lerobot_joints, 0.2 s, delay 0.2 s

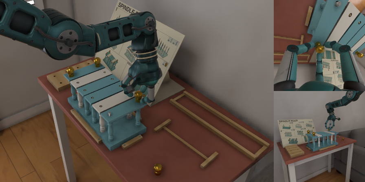R joints -36 43 42 -23 -90 -75, 495 300 167, -12 26 -96, -36 89 29, 34, tips 0 -25 153, 22 13 153, -22 13 153. Torso joints 823. Base. Camera 371 -430 763, 12 78 -62, 99 -15 1
{"j1.pos": -36.0, "j2.pos": 42.6, "j3.pos": 41.6, "j4.pos": -22.6, "j5.pos": -90.4, "j6.pos": -75.4, "grip.pos": 23, "thumb_x.pos": 0.0, "thumb_y.pos": -25.5, "thumb_z.pos": 152.6, "index_x.pos": 22.4, "index_y.pos": 12.9, "index_z.pos": 153.0, "middle_x.pos": -21.9, "middle_y.pos": 12.6, "middle_z.pos": 152.7, "t1.pos": 822.9, "forward.pos": 0.0, "left.pos": 0.0, "turn_left.pos": 0.0}

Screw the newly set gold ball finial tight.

{"j1.pos": -36.2, "j2.pos": 42.1, "j3.pos": 42.8, "j4.pos": -19.2, "j5.pos": -70.8, "j6.pos": -125.0, "grip.pos": 23, "thumb_x.pos": 0.0, "thumb_y.pos": -25.1, "thumb_z.pos": 152.6, "index_x.pos": 22.2, "index_y.pos": 13.5, "index_z.pos": 153.0, "middle_x.pos": -22.2, "middle_y.pos": 12.9, "middle_z.pos": 152.6, "t1.pos": 822.8, "forward.pos": 0.0, "left.pos": 0.0, "turn_left.pos": 0.0}
